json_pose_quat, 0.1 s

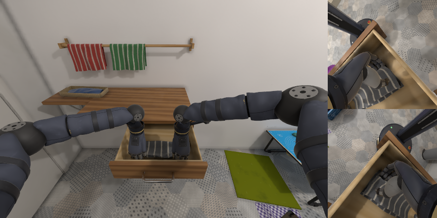R 533 -87 722, 50 3 -87, -86 -5 -50, 41, tips 15 19 124, 21 75 125, 4 74 125, -12 75 122, -27 77 109. L 539 128 721, 50 -5 -87, 86 -10 50, 41, tips 15 -19 124, 21 -75 125, 4 -75 126, -12 -75 122, -27 -76 110. Base. Head 0 33. Camera 139 0 1217, 84 0 -54, 0 -100 0
{"right": {"position": [0.533, -0.087, 0.722], "rotation": [0.189, -0.704, 0.661, -0.176], "gripper": 0.041, "thumb": [0.015, 0.019, 0.124], "index": [0.021, 0.075, 0.125], "middle": [0.004, 0.074, 0.125], "ring": [-0.012, 0.075, 0.122], "little": [-0.027, 0.077, 0.109]}, "left": {"position": [0.539, 0.128, 0.721], "rotation": [0.192, 0.721, 0.643, 0.174], "gripper": 0.041, "thumb": [0.015, -0.019, 0.124], "index": [0.021, -0.075, 0.125], "middle": [0.004, -0.075, 0.126], "ring": [-0.012, -0.075, 0.122], "little": [-0.027, -0.076, 0.110]}, "base": [0.000, 0.000, 0.000], "head": [0.001, 0.575]}

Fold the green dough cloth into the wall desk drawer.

{"right": {"position": [0.532, -0.087, 0.722], "middle": [0.004, 0.075, 0.125]}, "left": {"position": [0.537, 0.128, 0.722], "rotation": [0.193, 0.721, 0.642, 0.174], "index": [0.020, -0.075, 0.125], "middle": [0.004, -0.075, 0.125], "ring": [-0.013, -0.075, 0.121]}}
